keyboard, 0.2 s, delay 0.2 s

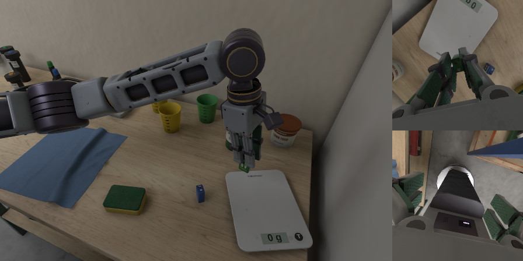R -406 141 -48, 0 100 0, -38 0 -92, 112. L 113 384 358, 15 98 -9, -62 2 -79, 17. Camera 541, -1 65 76, 100 1 0

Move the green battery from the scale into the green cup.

L> a28 r2 w37 q6 x8
